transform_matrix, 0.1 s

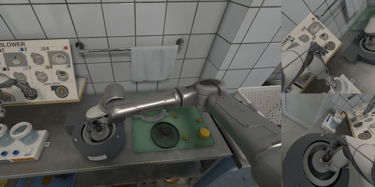R 506 163 102, 0 -2 -100, 12 99 -2, 37, tips 14 24 134, 26 77 136, 6 77 135, -10 44 65. L 533 439 278, 1 0 -100, -94 34 0, 104, tips 9 10 133, 25 -112 135, 6 -113 135, -11 -113 131. Base. Camera 138 -6 663, 72 -7 -69, -9 -100 0
right matrix: -0.993 0.122 0.003 0.506 0.122 0.992 -0.020 0.163 -0.006 -0.020 -1.000 0.102; gripper: 0.037; thumb: 0.014 0.024 0.134; index: 0.026 0.077 0.136; middle: 0.006 0.077 0.135; ring: -0.010 0.044 0.065
left matrix: -0.342 -0.940 0.005 0.533 -0.940 0.342 0.001 0.439 -0.003 -0.004 -1.000 0.278; gripper: 0.104; thumb: 0.009 0.010 0.133; index: 0.025 -0.112 0.135; middle: 0.006 -0.113 0.135; ring: -0.011 -0.113 0.131
base: 0.000 0.000 0.000

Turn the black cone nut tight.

right matrix: -0.958 -0.286 0.000 0.508 -0.286 0.958 -0.010 0.164 0.003 -0.010 -1.000 0.104; gripper: 0.035; thumb: 0.015 0.025 0.134; ring: -0.010 0.043 0.071
left matrix: -0.342 -0.940 0.005 0.532 -0.940 0.342 0.000 0.440 -0.002 -0.005 -1.000 0.278
